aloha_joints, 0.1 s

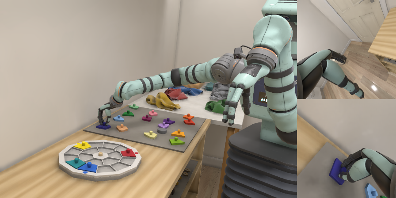R joints -24 68 23 91 60 -82 100, 272 -717 31, 0 0 -100, 14 -99 0, 10, tips 12 27 105, 20 51 106, 5 48 106. L joints 78 -10 11 89 52 -161 80, 575 52 327, 0 0 -100, -100 0 0, 81, tips 13 10 103, 18 -89 104, 3 -89 105. Torso joints 235. Base. Camera 1188 305 504, -75 -62 -24, -65 75 8
[1.368, -0.179, 0.188, 1.547, 0.915, -2.808, 1.393, 1.00, 0.013, 0.010, 0.103, 0.018, -0.089, 0.104, 0.003, -0.089, 0.105, -0.424, 1.187, 0.394, 1.586, 1.044, -1.431, 1.753, 0.12, 0.012, 0.027, 0.105, 0.020, 0.051, 0.106, 0.005, 0.048, 0.106, 0.235, 0.000, 0.000, 0.000]

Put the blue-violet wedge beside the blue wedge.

[1.368, -0.179, 0.188, 1.547, 0.916, -2.808, 1.393, 1.00, 0.013, 0.010, 0.103, 0.018, -0.089, 0.104, 0.003, -0.089, 0.105, -0.424, 1.186, 0.393, 1.586, 1.043, -1.430, 1.753, 0.00, 0.013, 0.038, 0.102, 0.019, 0.044, 0.104, 0.005, 0.048, 0.104, 0.235, 0.000, 0.000, 0.000]
